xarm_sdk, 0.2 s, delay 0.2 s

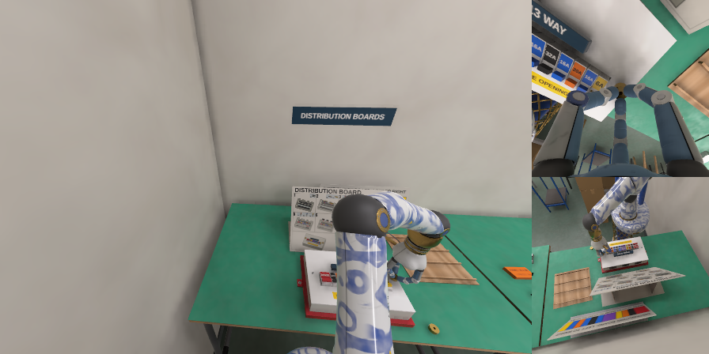R 425 -271 105, 1 1 -100, 10 -99 -1, 11, tips 0 -12 144, 13 7 146, -12 7 145. Base. Camera 29 157 721, 86 6 -51, 7 -100 0
arm.set_servo_cartesian([424.9, -271.4, 105.5, -179.4, -0.7, 6.0])
arm.set_gripper_position(63)
arm.move_thumb(0.0, -11.6, 144.3)
arm.move_index(12.8, 6.5, 145.5)
arm.move_middle(-11.8, 7.1, 145.4)
base.move(0.0, 0.0, 0.0)

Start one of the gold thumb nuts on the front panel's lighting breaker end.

arm.set_servo_cartesian([426.7, -269.1, 100.2, -178.8, 0.6, -49.8])
arm.set_gripper_position(0)
arm.move_thumb(0.0, -4.1, 140.3)
arm.move_index(-2.4, -0.8, 136.5)
arm.move_middle(3.0, -1.5, 136.6)
base.move(0.0, 0.1, 0.0)
